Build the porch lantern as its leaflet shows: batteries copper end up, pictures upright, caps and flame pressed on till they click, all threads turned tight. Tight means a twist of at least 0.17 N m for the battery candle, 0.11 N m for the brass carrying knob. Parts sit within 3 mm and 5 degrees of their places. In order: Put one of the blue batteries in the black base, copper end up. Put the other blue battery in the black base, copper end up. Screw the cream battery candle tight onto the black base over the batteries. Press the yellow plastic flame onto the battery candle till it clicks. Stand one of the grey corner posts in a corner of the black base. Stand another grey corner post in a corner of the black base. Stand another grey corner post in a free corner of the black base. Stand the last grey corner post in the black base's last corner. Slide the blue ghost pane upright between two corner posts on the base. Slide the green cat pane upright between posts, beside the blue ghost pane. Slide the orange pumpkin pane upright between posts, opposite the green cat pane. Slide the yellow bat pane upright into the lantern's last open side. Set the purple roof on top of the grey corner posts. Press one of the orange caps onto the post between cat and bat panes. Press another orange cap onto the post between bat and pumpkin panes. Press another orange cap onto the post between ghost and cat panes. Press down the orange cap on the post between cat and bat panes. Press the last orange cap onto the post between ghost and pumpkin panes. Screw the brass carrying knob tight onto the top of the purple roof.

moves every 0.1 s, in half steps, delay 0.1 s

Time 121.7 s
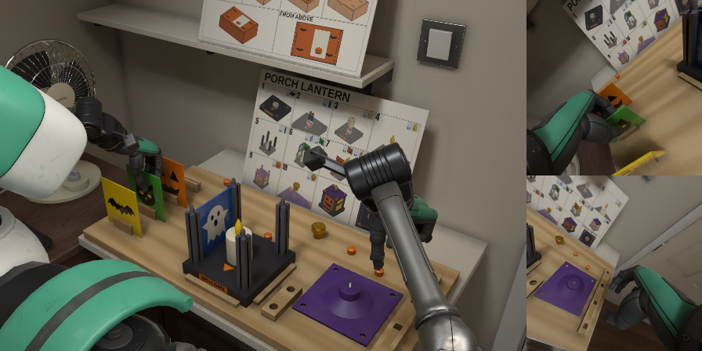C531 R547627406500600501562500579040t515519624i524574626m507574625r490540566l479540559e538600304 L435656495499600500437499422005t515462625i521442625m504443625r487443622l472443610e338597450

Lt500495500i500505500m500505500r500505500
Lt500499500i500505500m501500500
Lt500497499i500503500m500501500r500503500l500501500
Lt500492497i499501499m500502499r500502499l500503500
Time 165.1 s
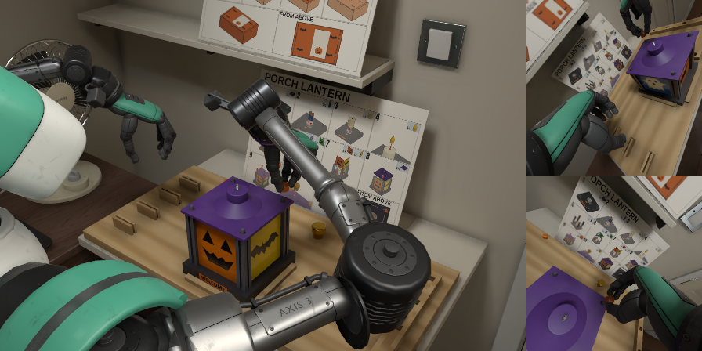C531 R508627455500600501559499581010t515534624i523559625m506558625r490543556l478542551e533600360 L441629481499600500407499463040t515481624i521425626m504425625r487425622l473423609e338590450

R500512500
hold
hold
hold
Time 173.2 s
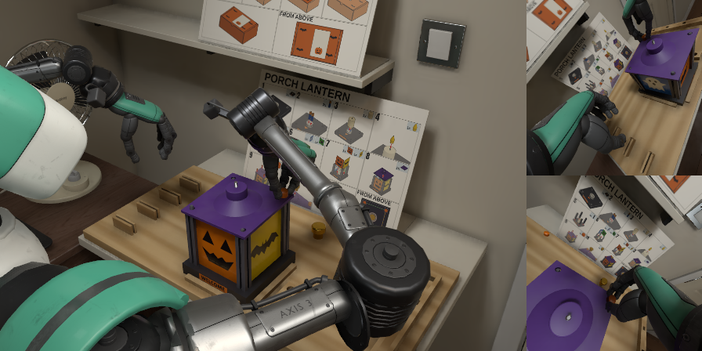C531 R508631455500600501559500581010t515534624i524558626m506559625r490543556l478541551e533602360 L441629481499600500407499463040t515481624i521425626m504425625r487425622l473423609e338590450

R501506498
R498506499
R500506500
R500508500
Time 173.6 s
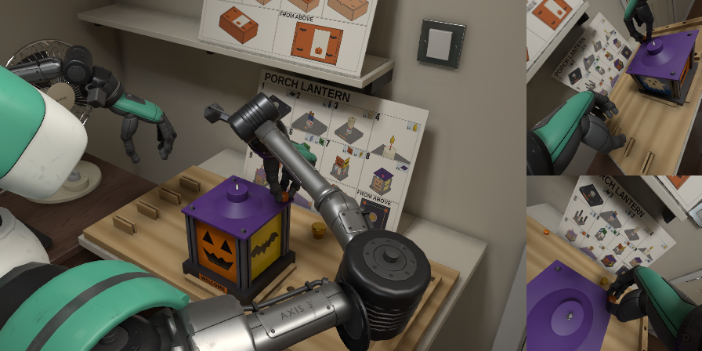C531 R508633455500600501559500581010t515534624i524558626m505559625r490543556l478541551e533602360 L441629481499600500407499463040t515481624i521425626m504425625r487425622l473423609e338590450

R500508500
hold
hold
R500504500t500513495
hold
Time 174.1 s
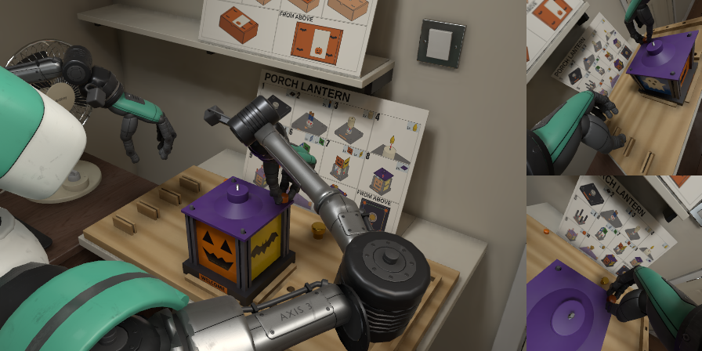C531 R508634455500600501559499581010t515534624i524558626m505559625r490543556l478541551e533603360 L441629481499600500407499463040t515481624i521425626m504425625r487425622l473423609e338590450

R501502498
R501494498
R500486500
hold
hold
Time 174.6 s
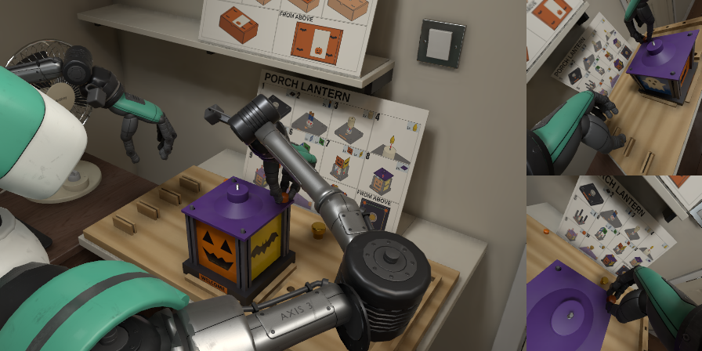C531 R508633455500600501559500581010t515534624i524558626m505559625r490543556l478541551e533602360 L441629481499600500407499463040t515481624i521425626m504425625r487425622l473423609e338590450

hold
R502500501
R504500501
R506502502
R506502502
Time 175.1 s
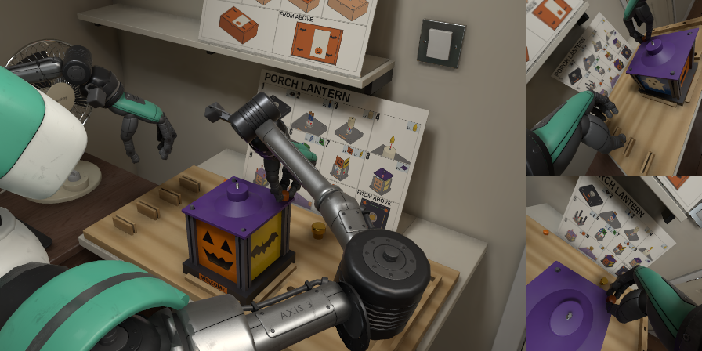C531 R508632455500600501559500581010t515534624i524558626m505559625r490543556l478541551e533602360 L441629481499600500407499463040t515481624i521425626m504425625r487425622l473423609e338590450

R504504501
R502504501
R500506500
R500506500
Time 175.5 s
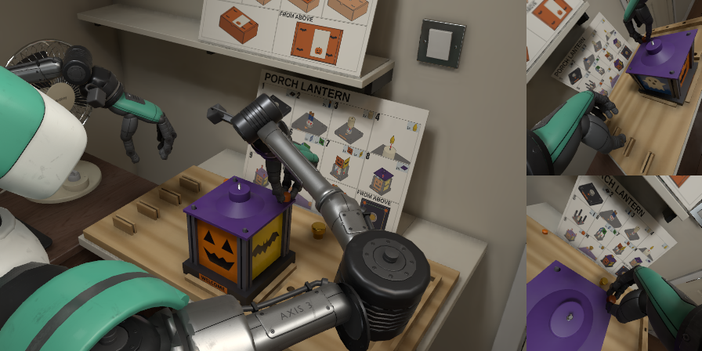C531 R509633455500600501559500581010t515534624i524558626m505559625r490543556l478541551e533603360 L441629481499600500407499463040t515481624i521425626m504425625r487425622l473423609e338590450

R501508498
R501512498
hold
R502512501
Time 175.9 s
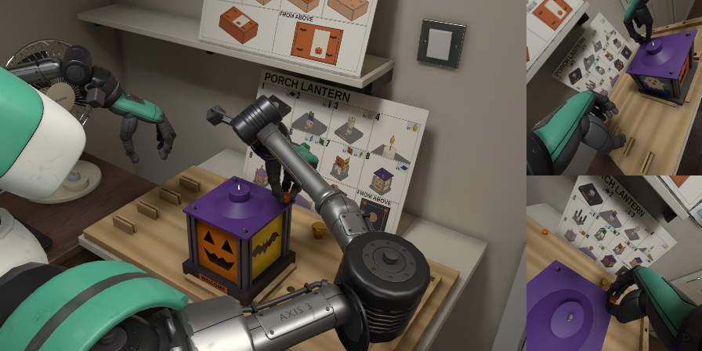C531 R509634455500600502559499581010t515534624i523557625m505559625r490543556l478541551e533603360 L441629481499600500407499463040t515481624i521425626m504425625r487425622l473423609e338590450

hold
R503512499
hold
R503506499t499513496
R503500499
R502492501
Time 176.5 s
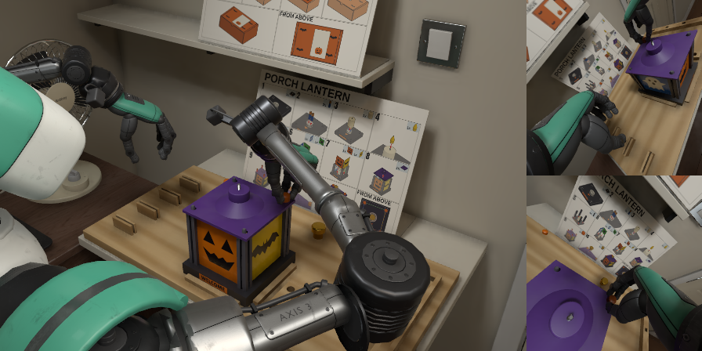C531 R509634455500600501559499581010t515533624i523557625m505559625r490543556l478541551e533603360 L441629481499600500407499463040t515481624i521425626m504425625r487425622l473423609e338590450

R500488500
R500488500
hold
hold
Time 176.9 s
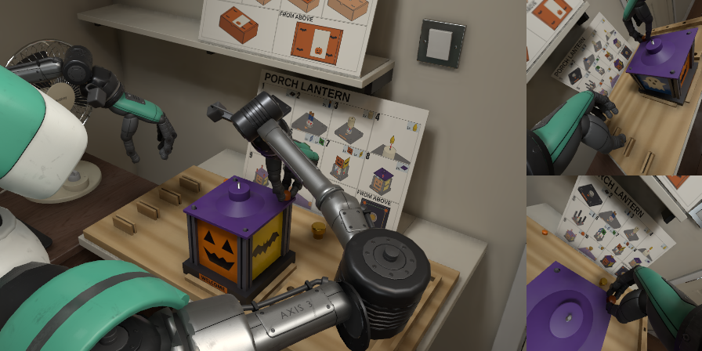C531 R509632455500600501559500581010t514533624i523557625m505559625r490543556l478541551e533602360 L441629481499600500407499463040t515481624i521425626m504425625r487425622l473423609e338590450

hold
R504500501
R506504500
R504506499
R503504499
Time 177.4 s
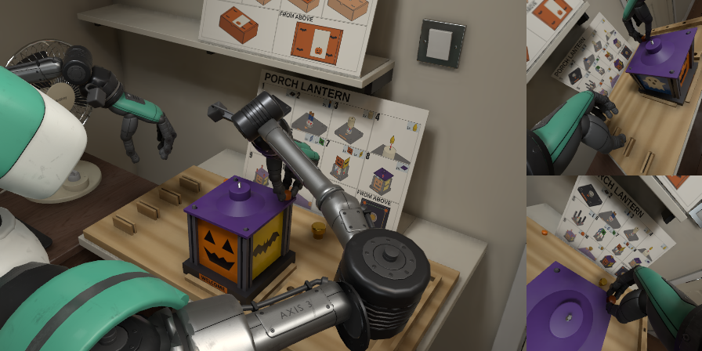C531 R509632456500600501559500581010t514533624i523557625m505559625r490543556l478541551e533602360 L441629481499600500407499463040t515481624i521425626m504425625r487425622l473423609e338590450

R500506500
R500508500
R500510500
R502512501
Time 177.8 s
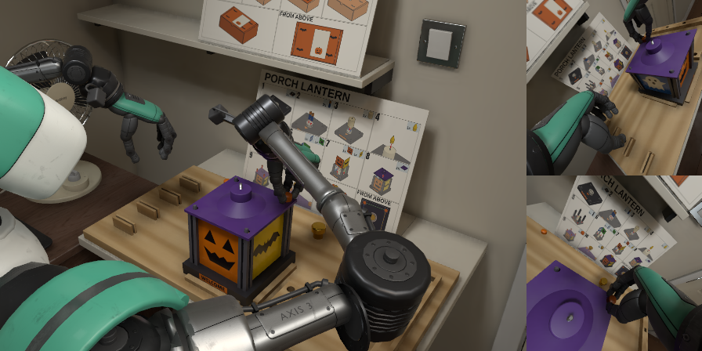C531 R510634456500600501559499581010t514533624i523557625m505559625r490543556l478541551e533603360 L441629481499600500407499463040t515481624i521425626m504425625r487425622l473423609e338590450

R503512499
hold
hold
R502502501
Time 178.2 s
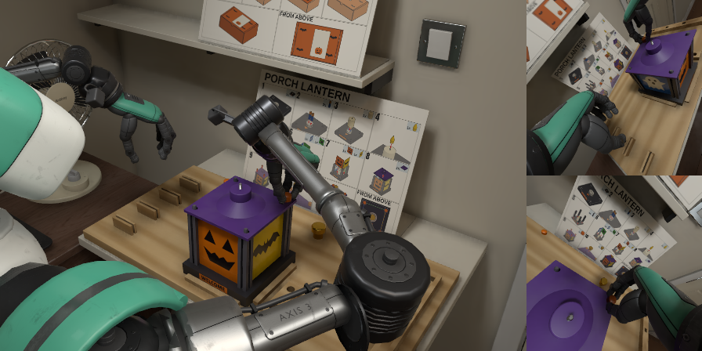C531 R509634456500600501559499581010t514533624i523557625m505559625r490543556l478541551e533603360 L441629481499600500407499463040t515481624i521425626m504425625r487425622l473423609e338590450

R503492499
R502490501
hold
Rt501514496m500493496
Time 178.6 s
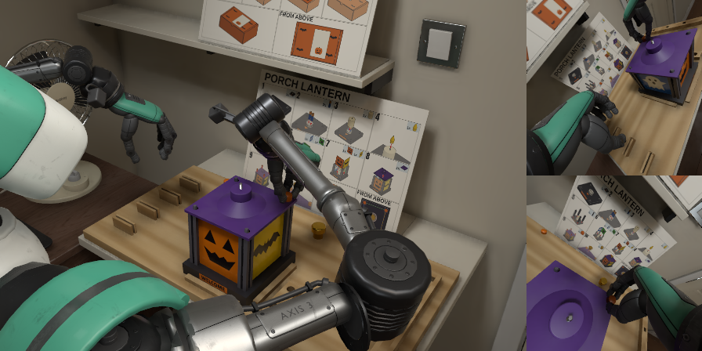C531 R510633455500600501559500581010t514533624i523557626m505559625r490543556l478541551e533602360 L441629481499600500407499463040t515481624i521425626m504425625r487425622l473423609e338590450

hold
hold
hold
R504496501
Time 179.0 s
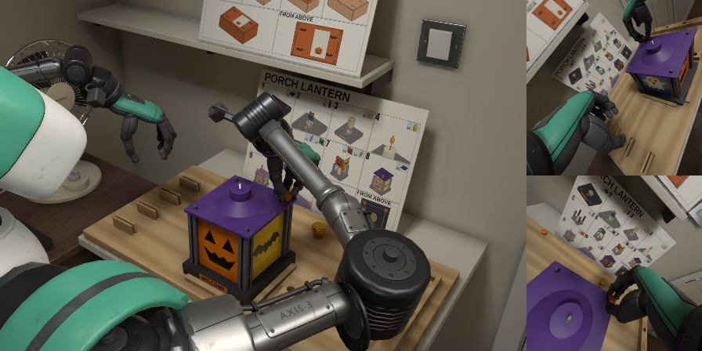C531 R510633456500600501559500581010t514533624i523557626m505558625r490543556l478541551e533602360 L441629481499600500407499463040t515481624i521425626m504425625r487425622l473423609e338590450

R504494501
R504496501
R502500501
R502504501
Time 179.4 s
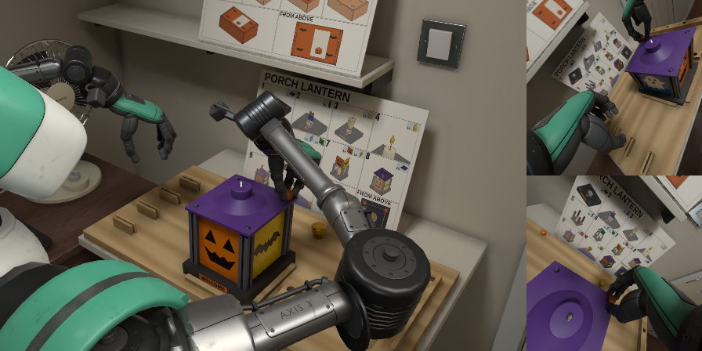C531 R510632456500600501559500581010t514533624i523557626m505558625r490543556l478541551e533602360 L441629481499600500407499463040t515481624i521425626m504425625r487425622l473423609e338590450

R501508498
R501510498
R500510500
R502508501
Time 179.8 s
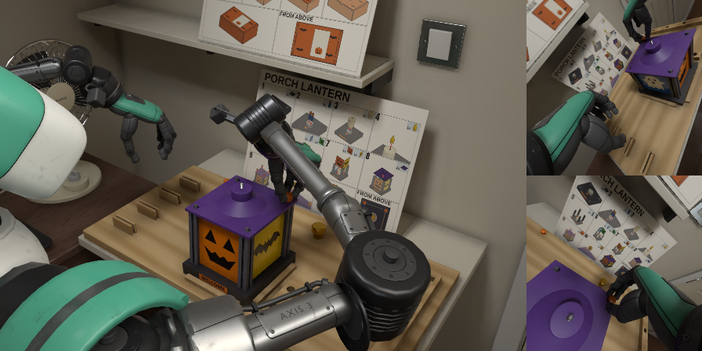C531 R510633456500600501559500581010t515533624i523557626m505558625r490543556l478541551e533603360 L441629481499600500407499463040t515481624i521425626m504425625r487425622l473423609e338590450

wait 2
Rt500510497i499495498m500495498
Rt500503499i500498499m500498499
Rt500499500i500501500m500501500
Rt500499500i500501500
Rt500498500i500502500m500502500
Rt500498500i500503500m500503500
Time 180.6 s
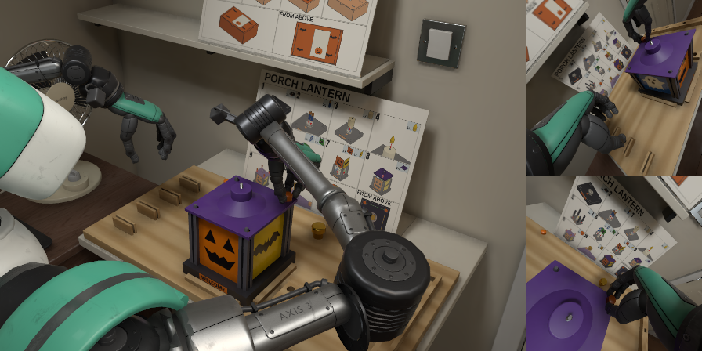C531 R510634456499600501559500581012t515532624i524559626m505559625r490543556l478541551e533603360 L441629481499600500407499463040t515481624i521425626m504425625r487425622l473423609e338590450

R500504500t499494500i500507500m500506500r500499501l500499501
R501498498t499494500r500499502l501498503
R499488497t499495500r500498506l501498505
R495478494499500502500m501501500r500499504
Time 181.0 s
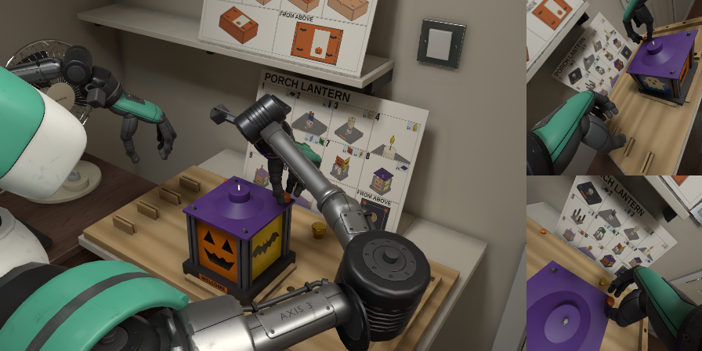C531 R510633456500600501559500581025t515525624i524565625m506565625r490542558l478540553e533603360 L441629481499600500407499463040t515481624i521425626m504425625r487425622l473423609e338590450

R493482496t500501500r500499507
R497492497t500502500l500500502
Rr500499503
Rt500502500m500501501r500500501l500500502
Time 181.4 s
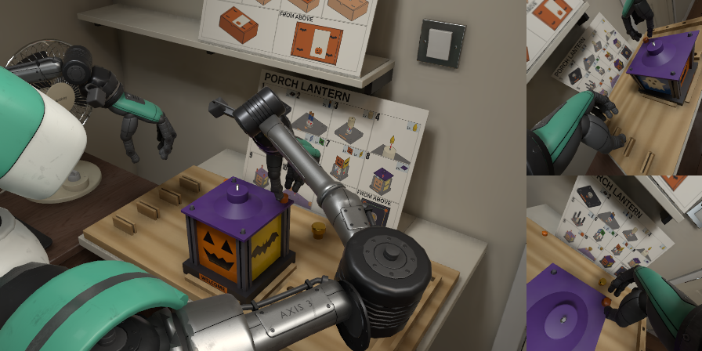C531 R509631455499600500559500581025t515526624i524566625m506566625r490540565l479539557e533601360 L441629481499600500407499463040t515481624i521425626m504425625r487425622l473423609e338590450

Rt500502500i500497500m500498501r500500501l500500503
R494500498499500497500t500504500i500495500m500496500
R489500494499500496500t500504500i500495500m500494500
R491500495t500504500i500494500m500494500
Rt500504500i500494500m500495500
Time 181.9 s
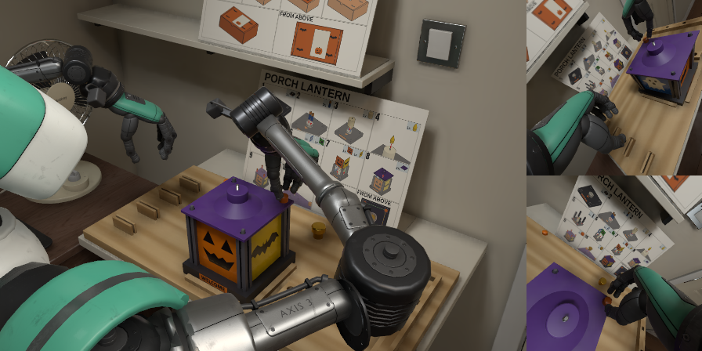C531 R509631455500600500559500581017t515530624i524562626m506562625r490540566l478539560e533601360 L441629481499600500407499463040t515481624i521425626m504425625r487425622l473423609e338590450

R500502500i500494500m500494500
R500504500t500504501i500494500m500494500
R500506500t500504501i500494500m500499500
R499510497t500505500i500498500
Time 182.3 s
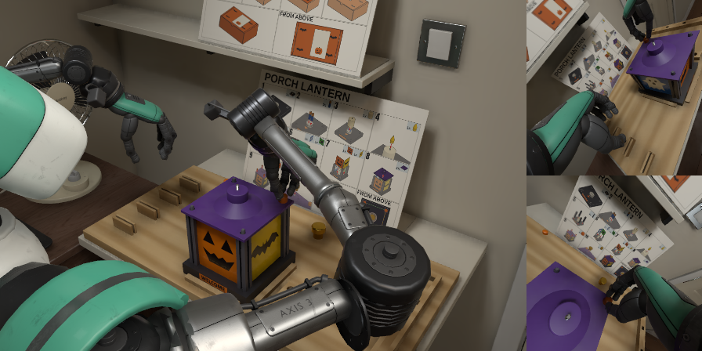C531 R508631455501600500559500581006t515534624i524555626m507555626r490540566l478539560e533601360 L441629481499600500407499463040t515481624i521425626m504425625r487425622l473423609e338590450

R499514497t500506498i499497498m500496498r500500499l501500499
R501520498t501507497i498496498m499494498r500500498l501500498
R502524501r500500497l501500497
R500528500r500500497
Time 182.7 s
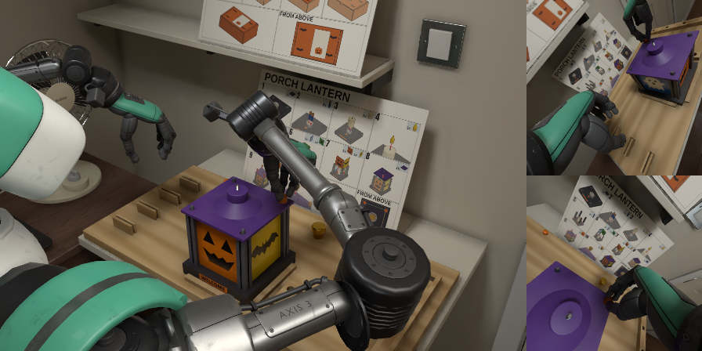C531 R508632454501600501559499581004t515535625i524553626m506555626r490540565l479539559e533602360 L441629481499600500407499463040t515481624i521425626m504425625r487425622l473423609e338590450

Rt501507498m500495498l500500498
R501528498
Rr500501499l500501499
hold
R501526498t501506499i500497499m500497499
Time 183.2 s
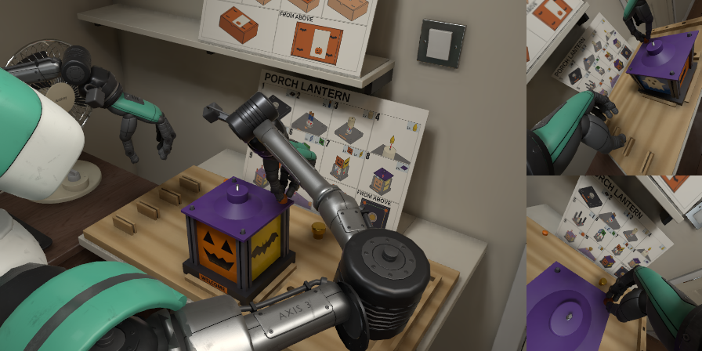C531 R508632455501600502559498581004t514535624i523553626m506555625r490541562l479540556e533602360 L441629481499600500407499463040t515481624i521425626m504425625r487425622l473423609e338590450

R501518498t500502500i500499500m500499500r500499500l500499500
R501508498t500499500i500501500m500501500
R500502500t500498500i499501500m500501500
R502500501t500498500i500502500m500502500
Rt500497500i500503500m500503500
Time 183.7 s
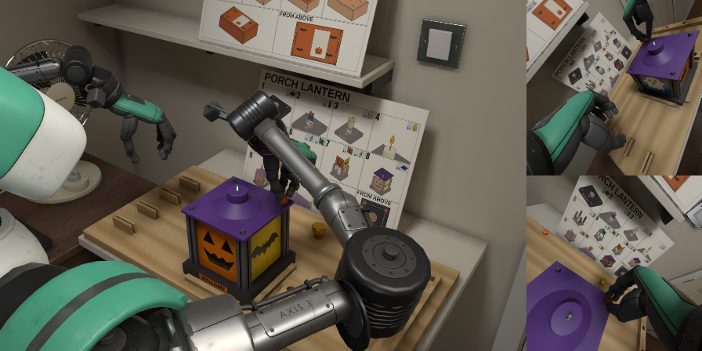C531 R508631454501600500559499581006t514534624i524554626m506555625r491540562l479539556e533601360 L441629481499600500407499463040t515481624i521425626m504425625r487425622l473423609e338590450

R501502498t500494500i500509500m500507500r500500501l500500501
R501508498t501494500i501514500m500507500r500500502l500500502
R500514500t501497500i500512499
R500512500t501501500i500504500r500500502l500500502
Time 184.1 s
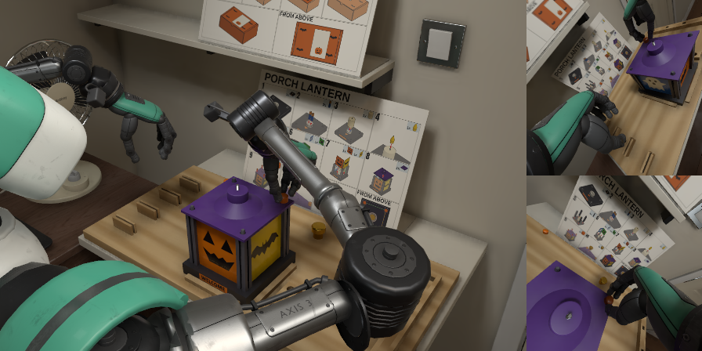C531 R508632454501600500559500581019t514528624i524562626m506562625r491540563l478539557e533602360 L441629481499600500407499463040t515481624i521425626m504425625r487425622l473423609e338590450

Ri500498500r500500502
Rl501500502
hold
Rt500503500i500497500m500497500
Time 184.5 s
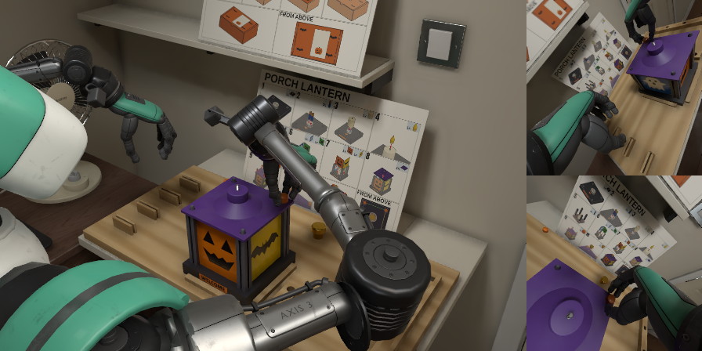C531 R508634454501600500559500581021t515529624i524565625m506564626r491540565l478539559e533602360 L441629481499600500407499463040t515481624i521425626m504425625r487425622l473423609e338590450

Rt500505500i500495500m500494500
Ri500495500
Rt500505500i500495500m500494500
Rt499500500m500499500
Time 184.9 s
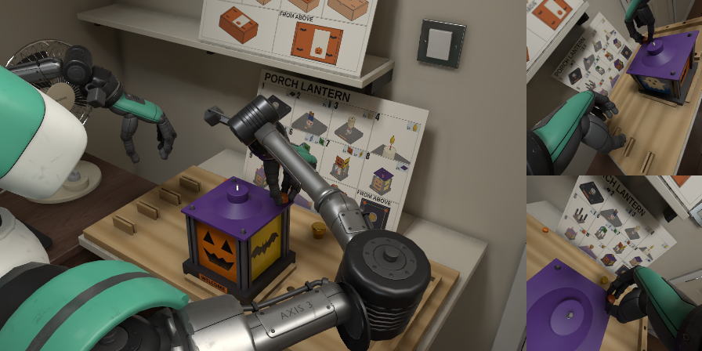C531 R508634454501600500559500581013t515532625i524561626m506559626r491540566l479539560e533602360 L441629481499600500407499463040t515481624i521425626m504425625r487425622l473423609e338590450

Rt500506498i499498499m500497498l500500499
Rt501512496i499496498m500495497r499501498l500500498
R500498500t502516495i499494498m500493497r500500497l500500497
R500494500i499493498r500500497
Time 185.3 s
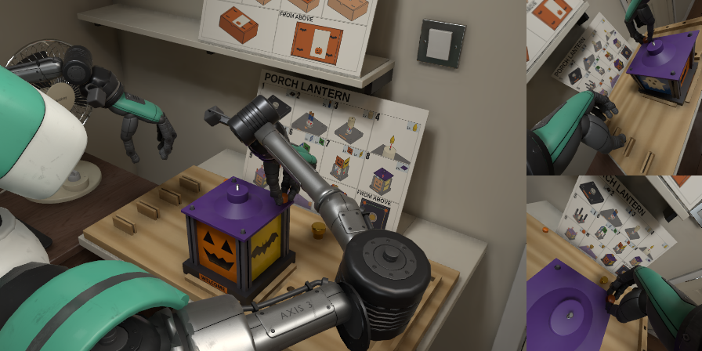C531 R508634454501600500559500581010t515534624i524560625m506558625r490540564l479539558e533602360 L441629481499600500407499463040t515481624i521425626m504425625r487425622l473423609e338590450

R500492500r500500497l501500497
R498492499i498492497r500500497
Rr500500497l501501498
Rr500500497l500500498
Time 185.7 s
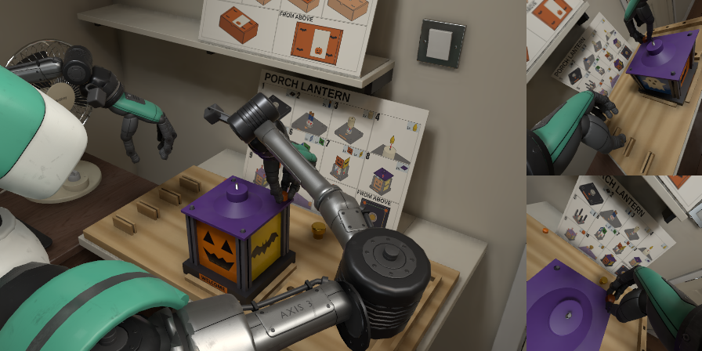C531 R508633454501600500559500581010t515534624i524560626m506558625r490540561l479539555e533602360 L441629481499600500407499463040t515481624i521425626m504425625r487425622l473423609e338590450

hold
Rr500501498l500500498
Rt501511497i499494498m500495498
R501502498t500504499i500498499m500498499r500500501l500501500
R501506498t500499500i500501500m500501500l500500501
Rt500499500m500501500
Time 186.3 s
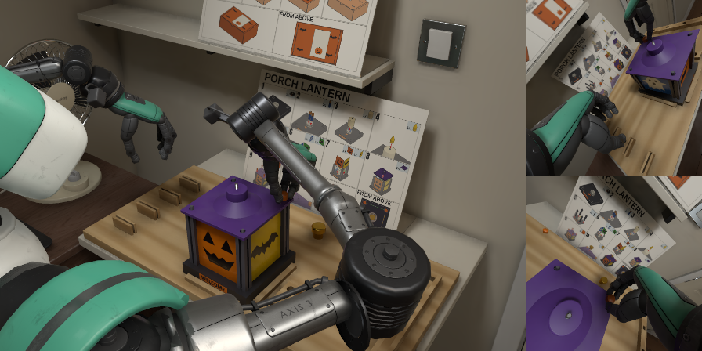C531 R508633454501600500559500581010t515533624i524560625m506558626r491541558l479540553e533602360 L441629481499600500407499463040t515481624i521425626m504425625r487425622l473423609e338590450

Rt500498500i500502500m500502500
R500498500t500498500i500503500m500502500
R500494500t500495500i500506500m500507500r500500501l500500501
R500476500t500490500i500510500m500512500r500500502l500500502
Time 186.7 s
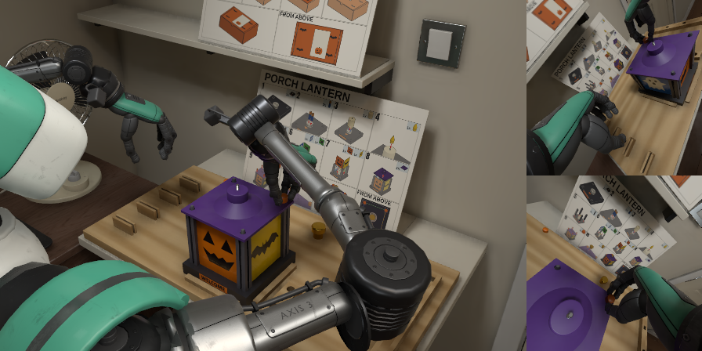C531 R508633454501600500559500581015t515531625i524562625m506560626r491540559l479540554e533602360 L441629481499600500407499463040t515481624i521425626m504425625r487425622l473423609e338590450

R509464499500502500500t500491500i500509500m500512500
R540492494500504500500r500500502l500500502
R571534489500506500500r500500502
R588558486500508500500l500500502
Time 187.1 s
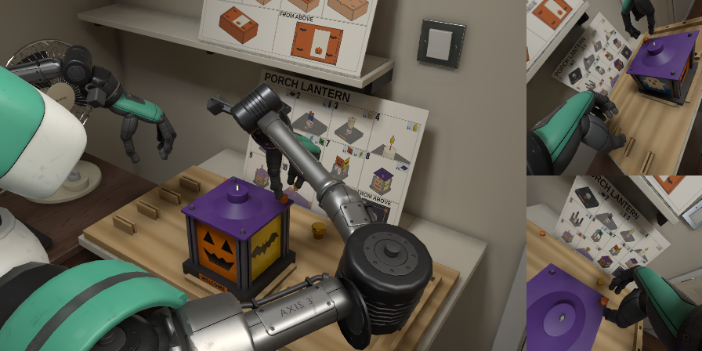C531 R512629454501600500560499580036t515521625i524572625m507573626r491540561l478540556e533600359 L441629481499600500407499463040t515481624i521425626m504425625r487425622l473423609e338590450

R590560487500508500500r499500502
R588558486500510500500i499500500r499500502l500500502
R586558485500510500500r500500502
R588558486500508500500r500500502
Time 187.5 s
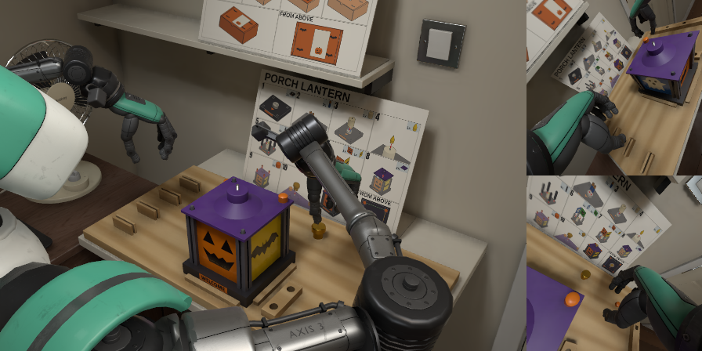C531 R530642451500600500565500576038t515521625i524573625m506574626r490540564l478540558e537605351 L441629481499600500407499463040t515481624i521425626m504425625r487425622l473423609e338590450

R588560486501508498500l501500501
R583564489503508499500
R573566489502508501500
R545562491500506500500
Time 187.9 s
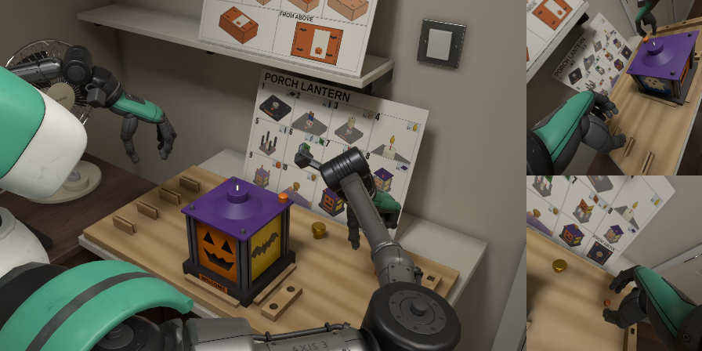C531 R549655449500600500569500572038t515521625i523573625m506574626r490540566l479539559e538610346 L441629481499600500407499463040t515481624i521425626m504425625r487425622l473423609e338590450

R518552495
R502532501
hold
hold
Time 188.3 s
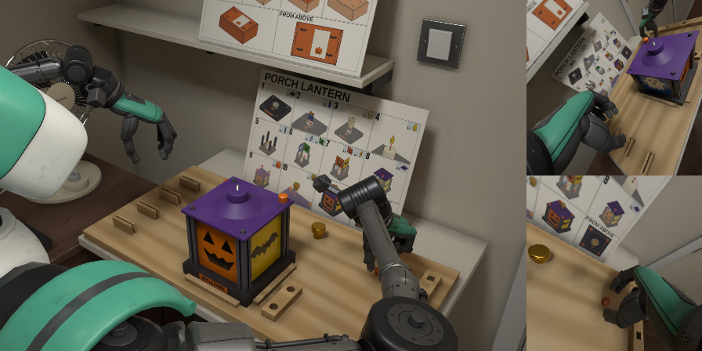C531 R555666448500600500571500570038t515521625i523573625m506574626r490540566l479539559e538614345 L441629481499600500407499463040t515481624i521425626m504425625r487425622l473423609e338590450

hold
R501510498t500506500i500494500m500493500
R503522497502498501500t500512500i500489500m500488500
R503528497t500512500i500488500m500487500
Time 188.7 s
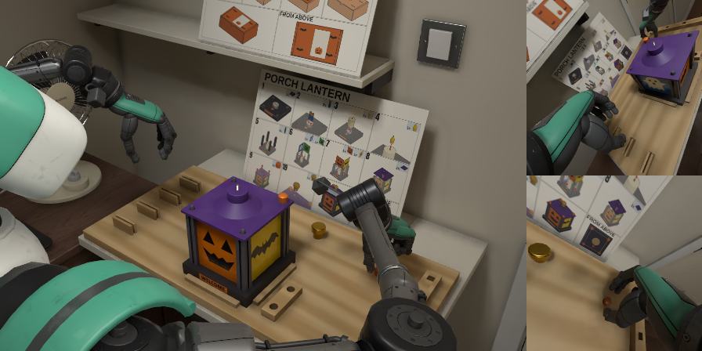C531 R555667448500600500571500570031t515524625i523570626m507570626r490540566l479539559e538614345 L441629481499600500407499463040t515481624i521425626m504425625r487425622l473423609e338590450

R503524499t500504500i500496500m500497499
R501514498t500506498i500497499m500496498r500500499l500500499
Rt501510497i500495499m500494498r500500497l500500497
Rt501512496i499494498m499493498
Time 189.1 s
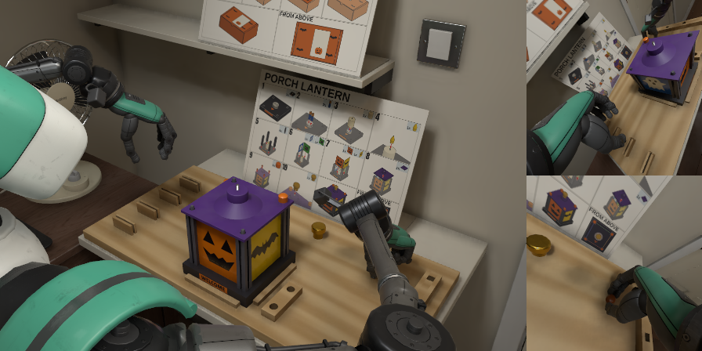C531 R555672448500600501570500571013t515533624i523562625m507561625r490540565l479540559e537616345 L441629481499600500407499463040t515481624i521425626m504425625r487425622l473423609e338590450

Rt501510497i499494498r500500497
R500500500r500500497l501501498
Rm500495498l501501498
Rt500507498i499496499m500496499r500500497l501501498
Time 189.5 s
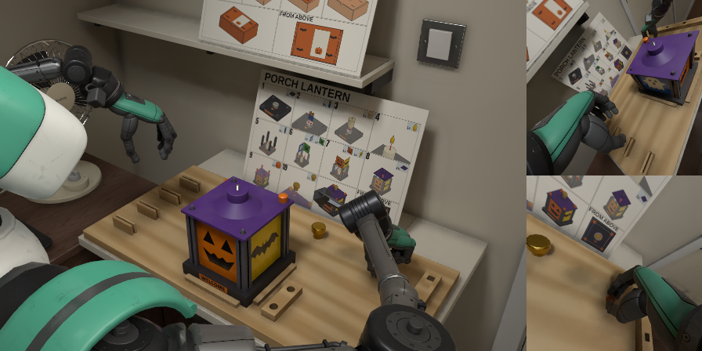C531 R555672448500600501570500571011t515534624i524560625m506560625r490540561l479540555e537616344 L441629481499600500407499463040t515481624i521425626m504425625r487425622l473423609e338590450

R498496499t500505499i500497499m500497499r500501497l500500498
R496478499l500500498
R489458496r500501498l500500498
R465440491t500507498l500501498
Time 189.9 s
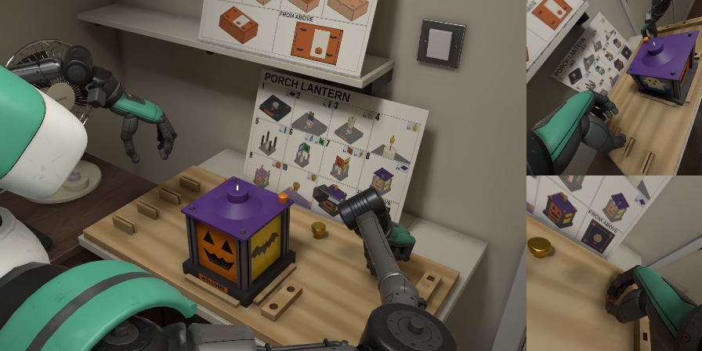C531 R555669448500600501570499571011t515534624i524560625m506560625r490541558l479541553e538615344 L441629481499600500407499463040t515481624i521425626m504425625r487425622l473423609e338590450

R442434486
R424434480t501508498r499501499
R417440478i499496499m500496498
R415444477t501510497i499495499m500495498r500501499
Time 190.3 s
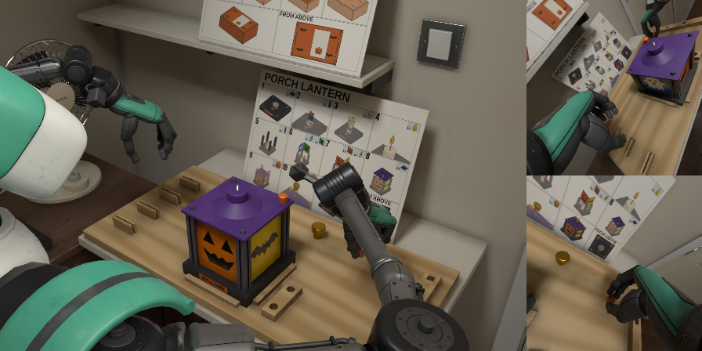C531 R544657445500600501571499571011t515534624i524560625m506560625r490541557l478541551e539611342 L441629481499600500407499463040t515481624i521425626m504425625r487425622l473423609e338590450

R415446477r500502499
R415444477t501510497
R412442479m500495498
R412442479
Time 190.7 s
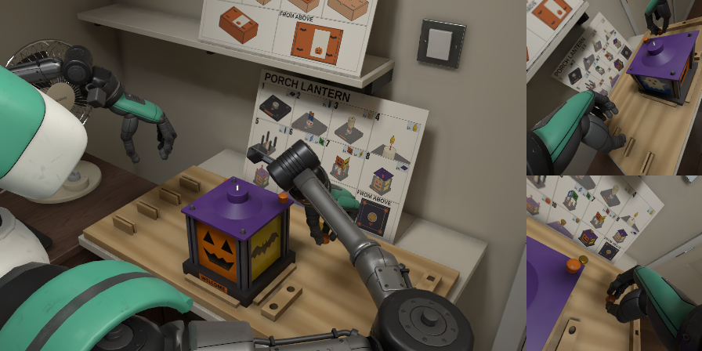C531 R524644439501600501571499571011t515534624i524560625m506559625r490543556l478542551e539607342 L441629481499600500407499463040t515481624i521425626m504425625r487425622l473423609e338590450

R412444479
R412444479
R412446479
R411450476
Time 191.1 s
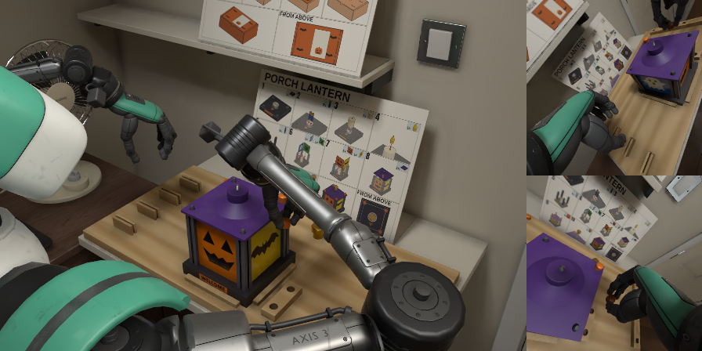C531 R506632434500600501570499571011t515534624i524560625m506559625r490543556l478542551e538603347 L441629481499600500407499463040t515481624i521425626m504425625r487425622l473423609e338590450

R417460478e483464541
R443494486e491464520
R475526494e499478502
R494528498e501492498
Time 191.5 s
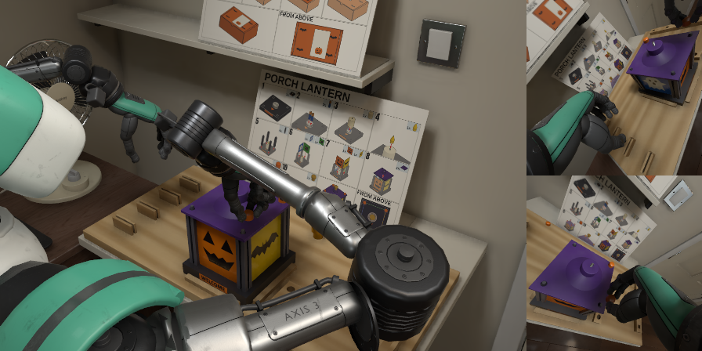C531 R492628430501600501570499571011t515534624i524560625m506559625r490543556l478542551e535596354 L441629481499600500407499463040t515481624i521425626m504425625r487425622l473423609e338590450

hold
hold
hold
R499506497
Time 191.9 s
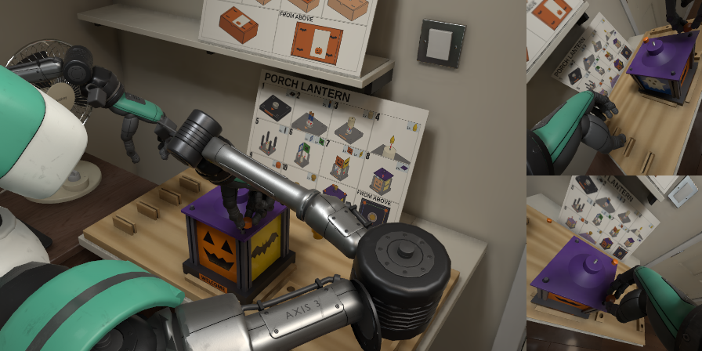C531 R492631430500600501570499571011t515534624i524560625m506559625r490543556l478542551e536595354 L441629481499600500407499463040t515481624i521425626m504425625r487425622l473423609e338590450

R499514496
R499514496
R499508497i498494498
R498506499
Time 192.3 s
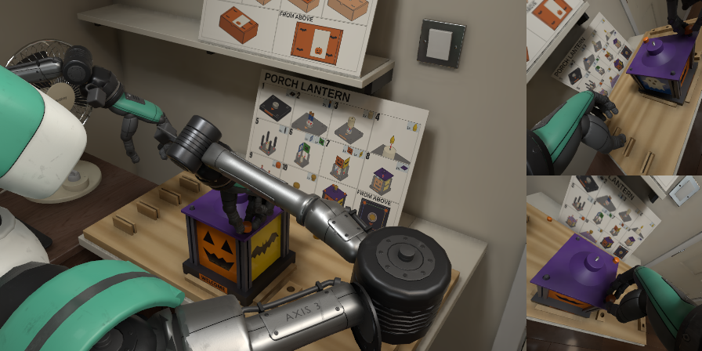C531 R492633430500600501570499571010t515534624i524560625m506559625r490543556l478542551e536596354 L441629481499600500407499463040t515481624i521425626m504425625r487425622l473423609e338590450

R498510499
R500514500
R500516500
hold
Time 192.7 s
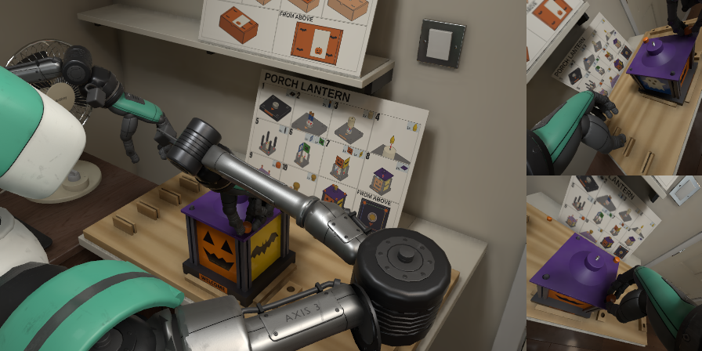C531 R492633430500600501570499571010t515535624i523560625m506559625r490543556l478542551e536597353 L441629481499600500407499463040t515481624i521425626m504425625r487425622l473423609e338590450

hold
hold
R498498499
R498488499
